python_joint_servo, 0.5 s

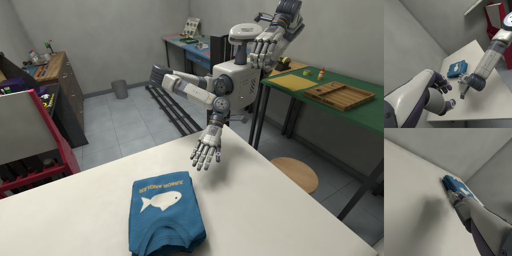R joints 26 117 -30 129 53 -78 100, 396 -558 826, 11 -26 -96, 45 -85 28, 29, tips 55 104 75, 27 143 97, 4 153 101, -18 145 97, -39 121 88. L joints 148 -14 -101 53 -19 55 165, 370 -306 1143, 5 -25 -97, -13 96 -25, 22, tips 15 -28 124, 21 -66 125, 4 -65 125, -13 -67 121, -28 -68 109. Torso joints 429. Base. Camera 777 -917 1362, -66 48 -58, 61 79 -5
right.servo_j([0.446, 2.038, -0.524, 2.251, 0.927, -1.363, 1.740])
right.gripper.move(0.029)
right.move_thumb(0.055, 0.104, 0.075)
right.move_index(0.027, 0.143, 0.097)
right.move_middle(0.004, 0.153, 0.101)
right.move_ring(-0.018, 0.145, 0.097)
right.move_little(-0.039, 0.121, 0.088)
left.servo_j([2.583, -0.240, -1.755, 0.917, -0.328, 0.961, 2.875])
left.gripper.move(0.022)
left.move_thumb(0.015, -0.028, 0.124)
left.move_index(0.021, -0.066, 0.125)
left.move_middle(0.004, -0.065, 0.125)
left.move_ring(-0.013, -0.067, 0.121)
left.move_little(-0.028, -0.068, 0.109)
torso.move(0.429)
base.move(0.000, 0.000, 0.000)

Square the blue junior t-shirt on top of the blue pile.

right.servo_j([-0.032, 1.815, -0.012, 2.038, 0.808, -1.502, 1.691])
right.move_thumb(0.056, 0.104, 0.075)
right.move_ring(-0.018, 0.144, 0.098)
right.move_little(-0.040, 0.123, 0.085)
left.servo_j([2.582, -0.237, -1.755, 0.923, -0.327, 0.957, 2.876])
left.gripper.move(0.023)
left.move_thumb(0.015, -0.027, 0.124)
left.move_index(0.021, -0.066, 0.126)
left.move_middle(0.004, -0.066, 0.125)
left.move_little(-0.028, -0.067, 0.109)
